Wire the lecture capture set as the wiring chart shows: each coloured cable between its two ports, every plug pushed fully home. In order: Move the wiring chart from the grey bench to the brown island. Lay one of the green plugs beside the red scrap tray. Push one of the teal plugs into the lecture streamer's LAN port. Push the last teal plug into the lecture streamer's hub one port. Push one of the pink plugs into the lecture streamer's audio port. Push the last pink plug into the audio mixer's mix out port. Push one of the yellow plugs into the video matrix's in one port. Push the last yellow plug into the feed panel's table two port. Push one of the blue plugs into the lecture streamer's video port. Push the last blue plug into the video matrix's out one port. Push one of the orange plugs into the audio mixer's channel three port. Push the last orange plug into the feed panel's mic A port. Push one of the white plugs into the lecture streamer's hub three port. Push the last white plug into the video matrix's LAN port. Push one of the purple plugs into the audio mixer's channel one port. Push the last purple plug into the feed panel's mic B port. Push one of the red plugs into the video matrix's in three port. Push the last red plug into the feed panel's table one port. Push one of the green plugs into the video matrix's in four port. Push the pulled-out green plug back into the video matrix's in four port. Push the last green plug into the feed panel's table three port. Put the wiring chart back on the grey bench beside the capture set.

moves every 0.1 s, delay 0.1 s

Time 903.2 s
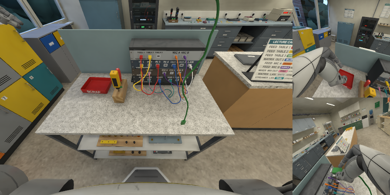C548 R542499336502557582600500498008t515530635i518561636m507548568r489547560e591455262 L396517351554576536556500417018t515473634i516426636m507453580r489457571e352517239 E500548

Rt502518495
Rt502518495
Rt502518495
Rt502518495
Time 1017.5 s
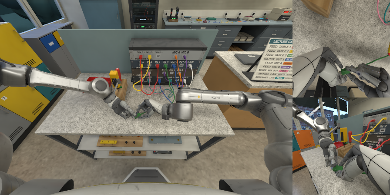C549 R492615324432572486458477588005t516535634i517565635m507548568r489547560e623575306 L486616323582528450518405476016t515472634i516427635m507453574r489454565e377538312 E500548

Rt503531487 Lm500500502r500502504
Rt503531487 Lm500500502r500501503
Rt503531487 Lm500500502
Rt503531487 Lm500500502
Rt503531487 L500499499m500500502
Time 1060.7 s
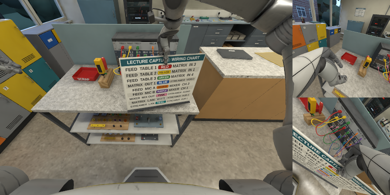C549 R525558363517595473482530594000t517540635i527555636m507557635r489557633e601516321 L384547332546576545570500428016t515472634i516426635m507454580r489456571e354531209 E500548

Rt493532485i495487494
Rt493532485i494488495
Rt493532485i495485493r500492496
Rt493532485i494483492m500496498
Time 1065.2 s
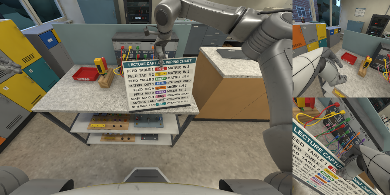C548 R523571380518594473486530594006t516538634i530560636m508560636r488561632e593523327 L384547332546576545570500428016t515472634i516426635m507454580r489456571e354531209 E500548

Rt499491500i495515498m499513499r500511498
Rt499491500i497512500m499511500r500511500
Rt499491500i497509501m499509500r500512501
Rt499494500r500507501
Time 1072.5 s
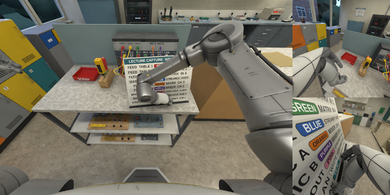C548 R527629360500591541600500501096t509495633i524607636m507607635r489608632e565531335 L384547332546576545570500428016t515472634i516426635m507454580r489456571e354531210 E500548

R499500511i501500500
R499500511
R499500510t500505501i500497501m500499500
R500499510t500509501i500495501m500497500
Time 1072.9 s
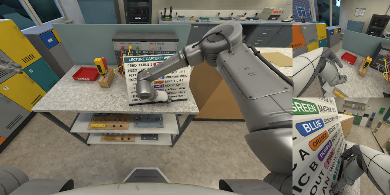C548 R526629364500591541600500501096t509495634i524607636m507607635r489608632e564531335 L384547332546576545570500428016t515472634i516426635m507454580r489456571e354531210 E500548

R500499510t500511501i500494501
R500500510t500508501
R500500509t499504500
R500500509t499500500i501500500m500501500
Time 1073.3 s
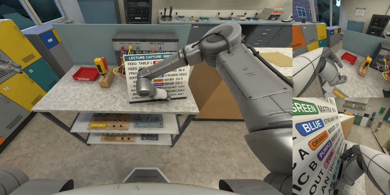C548 R526629369500591541600500502084t511503635i524603636m507604635r489608632e564532335 L384547332546576545570500428016t515472634i516426635m507454580r489456571e354531210 E500548

R500500509t499498499i501501500
R500500507t499496499i501502500
R500500504m500501500
Rt499496499i500502499
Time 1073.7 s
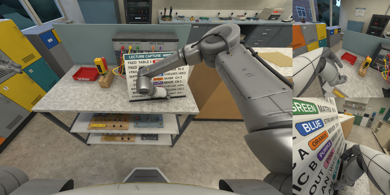C548 R526629372500591541600500501088t510501635i524604636m507605635r489608632e563532335 L384547332546576545570500428016t515472634i516426635m507454580r489456571e354531210 E500548

Rm500501500
Rt499497500m500501500
R501499500i501501500
hold
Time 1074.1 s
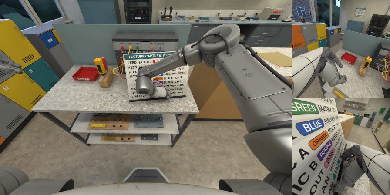C548 R525629372500591541600500501093t510497634i524606635m507606636r489608632e563532335 L384547332546576545570500428016t515472634i516426635m507454580r489456571e354531210 E500548

R501499502i501501500
R500500505500499500500t500501500i501500500
R500500507t500503500i501498500m500499500
R500500507t500504500
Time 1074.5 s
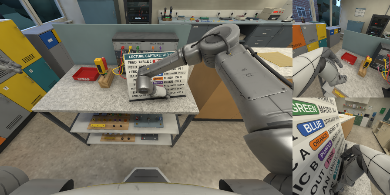C548 R525629374499591541600500502094t510497634i524607635m507606636r489608632e563532336 L384547332546576545570500428016t515472634i516426635m507454580r489456571e354531210 E500548

R500500507500499501500t500503500
R500500506t500501500i500499501
R501500507501499500500m500501500
R501500507501499500500t499499500
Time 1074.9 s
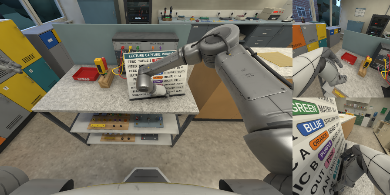C548 R525629377499591541600500503091t510498634i524606636m507606636r489608632e563533336 L384547332546576545570500428016t515472634i516426635m507454580r489456571e354531210 E500548

R500500507500499500500t500498500i501500500
R500500506500499500500
R500500506
R501500506i501500500
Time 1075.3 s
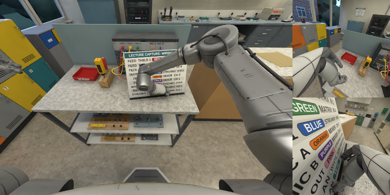C548 R525629380499591541600500504094t510496634i524606636m507607636r489608632e563533336 L384547332546576545570500428016t515472634i516426635m507454580r489456571e354531210 E500548

R500499505500499500500t500501500
R500499505
R500500506i501499500
R501500506500499501500
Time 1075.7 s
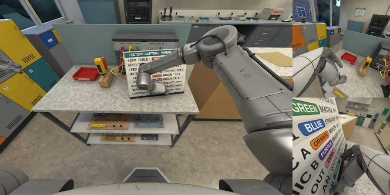C548 R525629381498591540600500505094t510496634i524607636m507607636r489608632e562533336 L384547332546576545570500428016t515472634i516426635m507454580r489456571e354531210 E500548

Ri501499500
R501500501
Rt500499500
hold
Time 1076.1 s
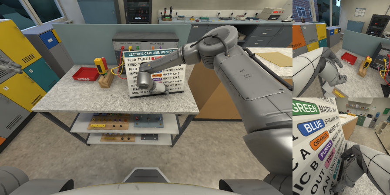C548 R525629383498591540600500506094t510496634i524607635m507607636r489608632e563534336 L384547332546576545570500428016t515472634i516426635m507454580r489456571e354531210 E500548

hold
R502493490i501500500
R504484479
R507473470t500499500m500501500
R510465466500499500500
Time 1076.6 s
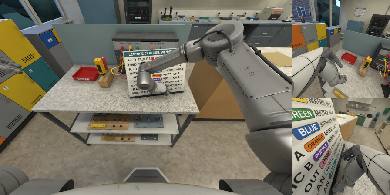C549 R526623376497591541600500506095t510495634i525607635m507607636r489608632e566528334 L384547332546576545570500428016t515472634i516426635m507454580r489456571e354531209 E500548

R512457467500499501500
R512453469500498502500
R512450473500498503500e524459483
R511448477499498503500
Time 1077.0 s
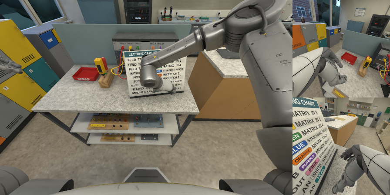C548 R529607365494591542600503509096t509495634i525607635m507607636r489608632e573517331 L384547332546576545570500428016t515472634i516426635m507454580r489456571e354531209 E500548

R508445483499498503500
R505443488499497503500
R502442495499497503500
R499443500500498503500
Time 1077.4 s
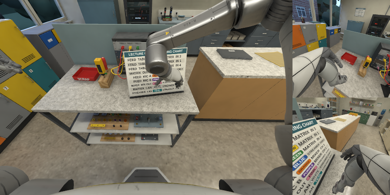C548 R531585359488591541599507512096t509495634i525607635m507607636r489608632e583501322 L384547332546576545570500428016t515472634i516426635m507454580r489456571e354531210 E500548

R496443504500498503500
R495444507500498503500
R493445511500497503500e504480484
R493447517500497503500e500483487
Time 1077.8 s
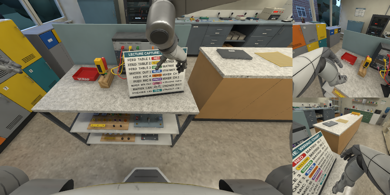C548 R529561361483590540598512516096t509495634i525607635m507607636r489608632e589491313 L384547332546576545570500428016t515472634i516426635m507454580r489456571e354531210 E500548

R494456528500497504500e497491494
R496468539500497504500
R499483549500497503500
R502494555501498503500
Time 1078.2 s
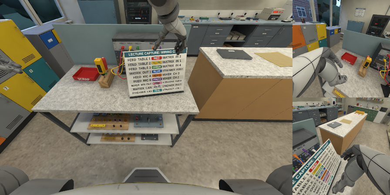C548 R526544377476590537596517520096t509495634i525607635m507607636r489608632e587487312 L384547332546576545570500428016t515472634i516426635m507454580r489456571e354531210 E500548

R504500556501498504500
R505500553501498504500
R504500547502498503500
R504500540502498502500
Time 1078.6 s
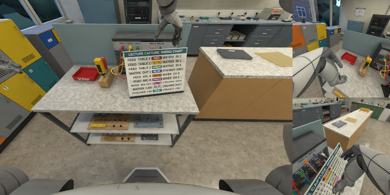C548 R527544397472589536595521522096t509495634i525607635m507607636r489608632e584492316 L384547332546576545570500428016t515472634i516426635m507454580r489456571e354531209 E500548

R503501534502498502500
R502501527
R502501516
R502501505501500501500
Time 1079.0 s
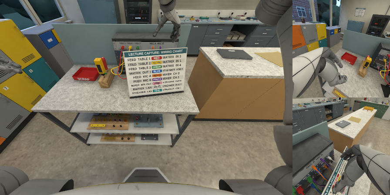C548 R528544410469588536594523525096t509495634i525607635m507607636r489608632e578498321 L384547332546576545570500428016t515472634i516426635m507454580r489456571e354531209 E500548

hold
hold
hold
hold
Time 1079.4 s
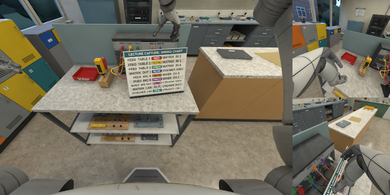C548 R528544411468588537594524525096t509495634i525607635m507607636r489608632e578498322 L384547332546576545570500428016t515472634i516426635m507454580r489456571e354531209 E500548

R500500499
hold
hold
hold
R512499503500495501500
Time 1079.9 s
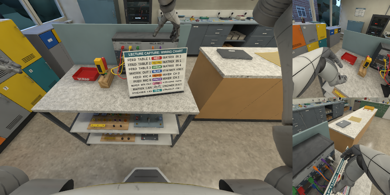C548 R528544411468588537594524525096t509495634i525607635m507607636r489608632e578499322 L384547332546576545570500428016t515472634i516426635m507454580r489456571e354531209 E500548

R523498508500490503500
R532498512500486505500
R536498514500484506500
R538499515500482506500
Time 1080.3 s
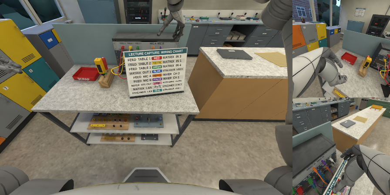C548 R535544414461586532589527536096t509495634i525607635m507607636r489608632e586501321 L384547332546576545570500428016t515472634i516426635m507454580r489456571e354531209 E500548

R538499516500482506500
R536501515499483506500
R533502514499485505500
R529502512499486505500
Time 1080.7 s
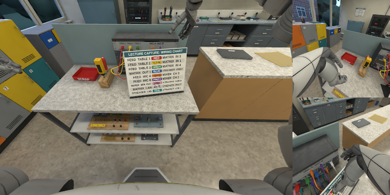C548 R551544421447583517573535558096t509495634i525607635m507607636r489608632e599511320 L384547332546576545570500428016t515472634i516426635m507454580r489456571e354531209 E500548

R525502510499488504500
R522502509499490504500
R519502507500492503500
R512501504500495502500
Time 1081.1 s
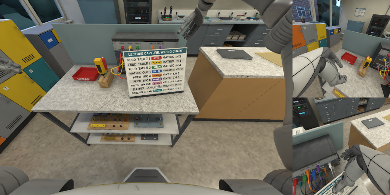C548 R559545425441580507562540568096t509495634i525607635m507607636r489608632e599516322 L384547332546576545570500428016t515472634i516426635m507454580r489456571e354531209 E500548

hold
hold
hold
hold
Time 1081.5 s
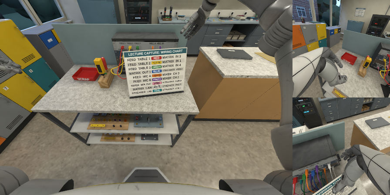C548 R562545426439579504558541571096t509495634i525607635m507607636r489608632e599517323 L384547332546576545570500428016t515472634i516426635m507454580r489456571e354531209 E500548

R501500498
R507498493501501499500
R517494484503501499500
R527491473505502499500
